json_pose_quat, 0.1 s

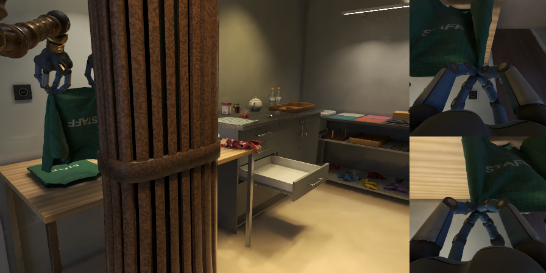R 478 -90 1242, 50 0 -87, 61 71 35, 8, tips 0 -15 174, 13 -2 173, 0 13 174, -9 4 172. L 476 112 1241, 50 1 -87, -62 70 -35, 7, tips 0 13 174, 14 0 173, 0 -13 173, -7 2 171. Base. Camera -809 517 1319, 69 -69 -22, -71 -70 0
{"right": {"position": [0.478, -0.090, 1.242], "rotation": [0.237, 0.366, 0.894, 0.099], "gripper": 0.008, "thumb": [0.000, -0.015, 0.174], "index": [0.013, -0.002, 0.173], "middle": [0.000, 0.013, 0.174], "ring": [-0.009, 0.004, 0.172]}, "left": {"position": [0.476, 0.112, 1.241], "rotation": [0.237, -0.376, 0.890, -0.097], "gripper": 0.007, "thumb": [0.000, 0.013, 0.174], "index": [0.014, 0.000, 0.173], "middle": [0.000, -0.013, 0.173], "ring": [-0.007, 0.002, 0.171]}, "base": [0.000, 0.000, 0.000]}

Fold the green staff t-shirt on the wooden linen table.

{"right": {"position": [0.482, -0.088, 1.241], "rotation": [0.280, 0.361, 0.882, 0.117], "gripper": 0.000, "thumb": [0.000, 0.006, 0.160], "index": [-0.018, 0.000, 0.149], "middle": [0.000, -0.019, 0.148], "ring": [0.020, 0.000, 0.148]}, "left": {"position": [0.480, 0.115, 1.239], "rotation": [0.280, -0.369, 0.879, -0.115], "gripper": 0.000, "thumb": [0.000, -0.006, 0.160], "index": [-0.017, 0.000, 0.149], "middle": [0.000, 0.019, 0.148], "ring": [0.018, 0.000, 0.150]}}
